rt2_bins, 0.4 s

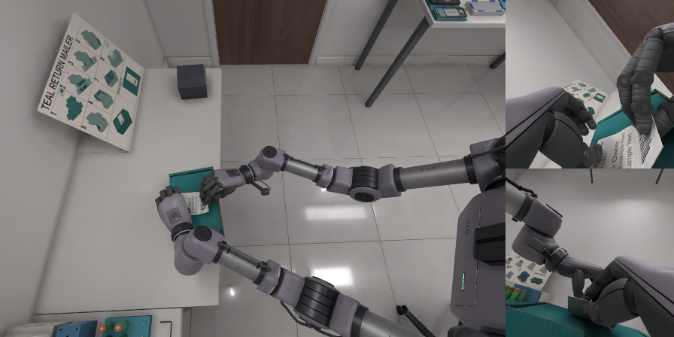R 698 69 891, 41 80 -44, 48 22 85, 0, tips 15 47 123, 21 55 125, 5 56 124, -11 54 119, -31 59 109. L 787 97 892, 44 -37 -82, -63 53 -57, 23, tips 16 -31 123, 22 -69 125, 5 -69 125, -13 -70 121, -33 -70 109. Base. Camera 500 231 1667, 13 -38 -91, -92 -39 3

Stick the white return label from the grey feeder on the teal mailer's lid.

0 128 128 128 128 128 128 255 126 122 133 128 133 132 128 130 130 128 128 128 128 128 128 128 128 128 128 128 128 155 128 132 128 128 128 128 128 128 128 128 128 128 128 128 128 128 128 128
